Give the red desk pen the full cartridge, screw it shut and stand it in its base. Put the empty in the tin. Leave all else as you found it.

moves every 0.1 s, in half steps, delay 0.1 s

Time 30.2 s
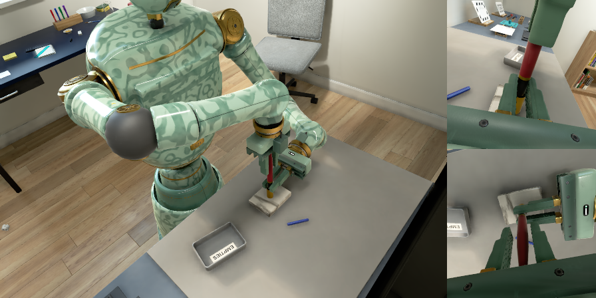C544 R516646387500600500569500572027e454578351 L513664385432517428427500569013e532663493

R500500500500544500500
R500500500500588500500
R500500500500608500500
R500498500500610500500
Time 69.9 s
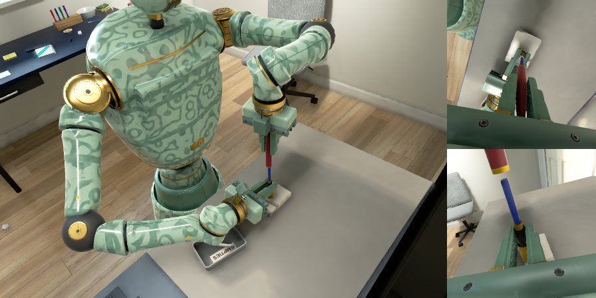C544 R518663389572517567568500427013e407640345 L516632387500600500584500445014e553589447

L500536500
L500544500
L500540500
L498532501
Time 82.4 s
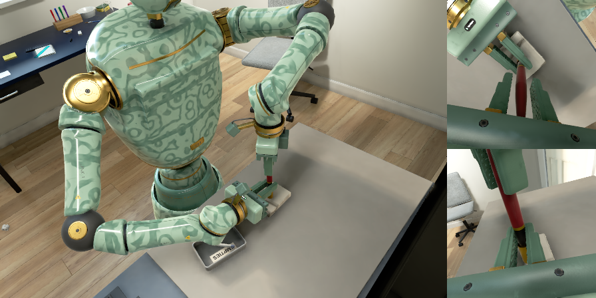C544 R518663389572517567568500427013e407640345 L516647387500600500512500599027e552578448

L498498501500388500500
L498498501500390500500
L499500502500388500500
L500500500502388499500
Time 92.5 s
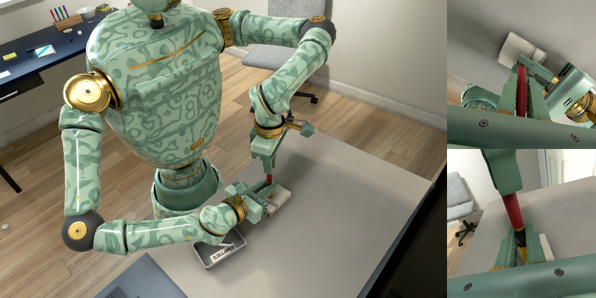C544 R518663389572517567568500427013e407640345 L517648387500600500445500417014e554588448

L499498502498612501500
L499500502498612501500
L499500502500612500500
L499498502500612500500
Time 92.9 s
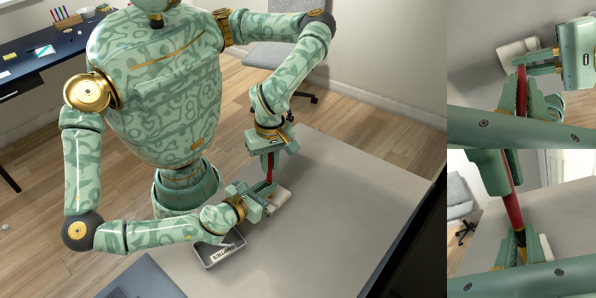C544 R518663389572518567568500427013e407640345 L517648387500600500401500485014e554584448

L499498502498612501500
L499500502498612501500
L499500502500610500500
L501498502500612500500
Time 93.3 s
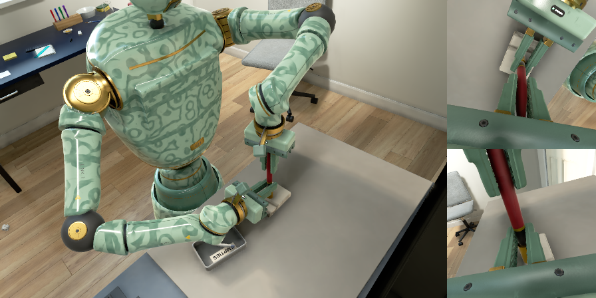C544 R518663389572518567568500427013e407639345 L516648387500600500422500563014e553580448

L501498502500612500500
L501498502500612500500
L499500502500614500500
L498500501500614500500
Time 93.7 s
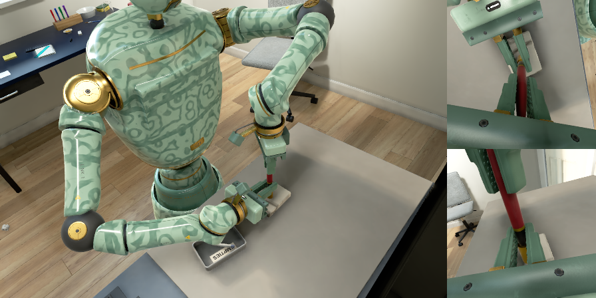C544 R518663389573517567568500426013e407640345 L517648387500600500493500600015e552577448

L499500502501614502500
L499500502500606500500
L499498502500568500500
hold
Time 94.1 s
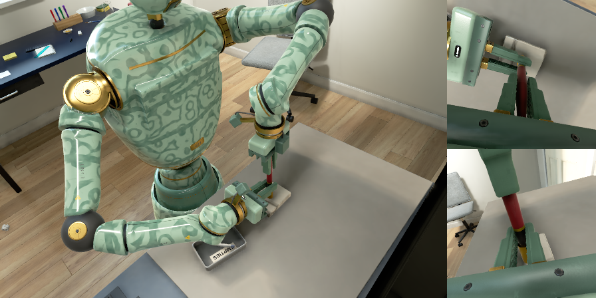C544 R518663389573517566567500426013e407640345 L516648387500600500568500573015e551575448

L500500500
hold
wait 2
R500498500500500500532 L500500500500502500531
hold
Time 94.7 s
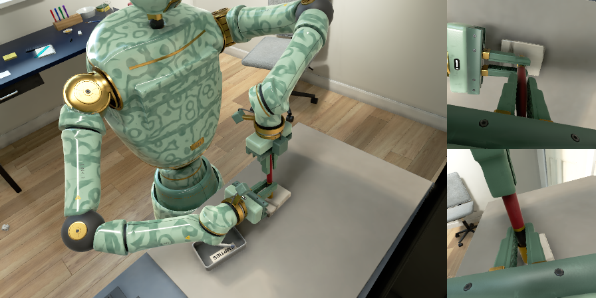C544 R518663389573517567568500426013e407640345 L516648387500600500576500566014e551575448

hold
hold
R495498497 L499488502
R487496491e490490494 L499472502
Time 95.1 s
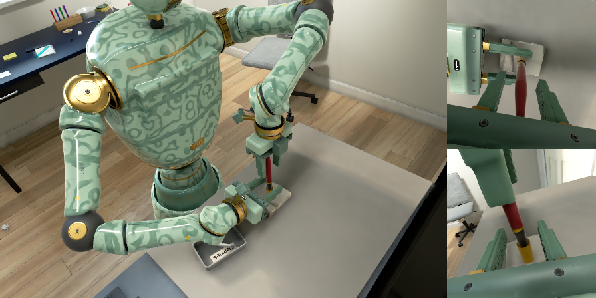C544 R518663388573517567568500426045e407640345 L517648387500600500576500565045e551575448

R474492480 L501448504
R462486466 L502422506
R455480460 L509410518
R454470458 L518410537
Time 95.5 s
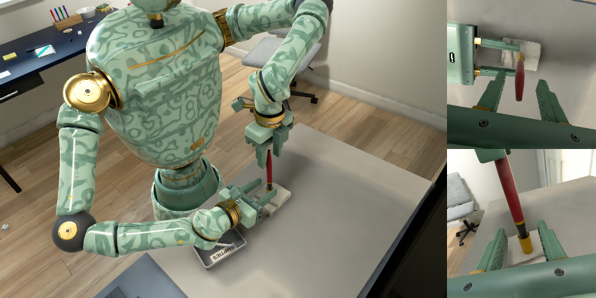C544 R513661384573517566567500426045e402637344 L517637388500600500576500565045e550569450

R457458462 L532422558
R462448464 L542442576
R468448471 L543462580
R476456479 L537476571
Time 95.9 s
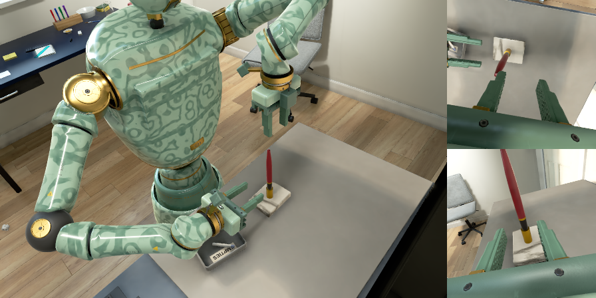C544 R504653375573517566567500426045e392630341 L523621399500600500576500565045e554560464

R484470486 L526488551
R492484494 L513496528
R497494497 L505498511
hold
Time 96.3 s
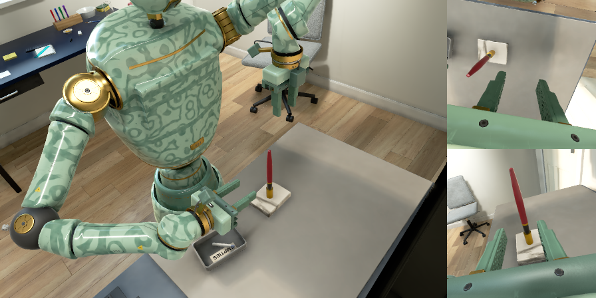C544 R500646372573517567568500426045e388626340 L529618410499600500576500565045e558558475

R500498500
L500500500
hold
hold
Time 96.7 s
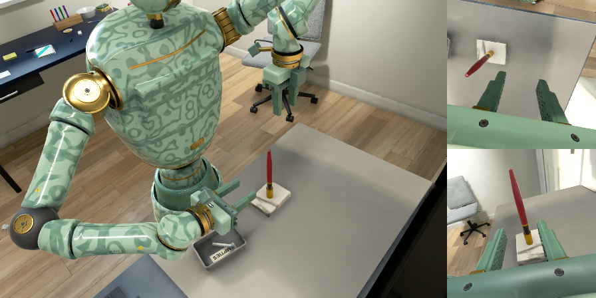C544 R500646372573517567568500426045e388626340 L529618410500600500576500565045e558558475

hold
hold
hold
hold
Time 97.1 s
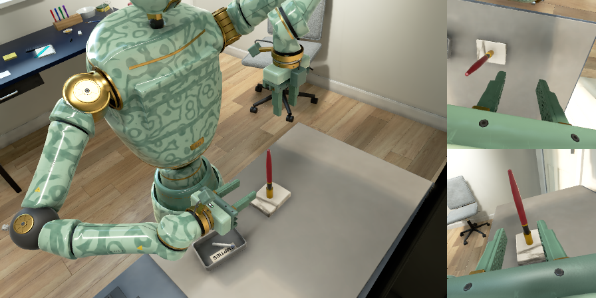C544 R500646372573517567568500426045e388626340 L529618410500600500576500565045e558558475

hold
hold
hold
hold
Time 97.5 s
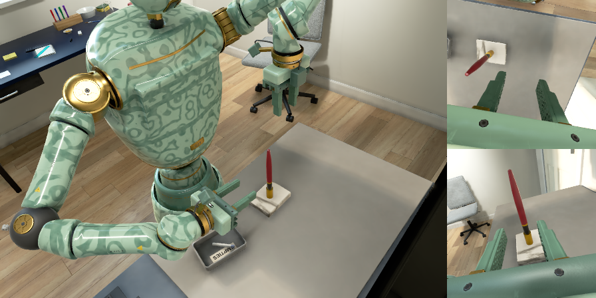C544 R500646372573517567568500426045e388626340 L529618410500600500576500565045e558558475

hold
hold
hold
hold
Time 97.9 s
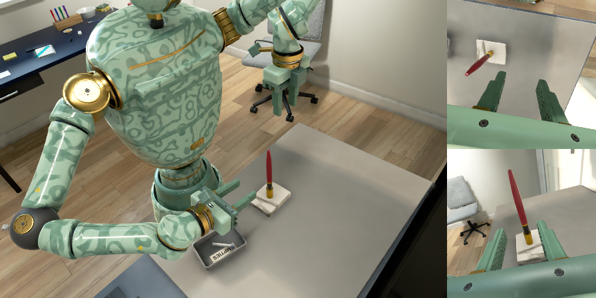C544 R500646372573517567568500426045e388626340 L529618410500600500576500565045e558558475

done
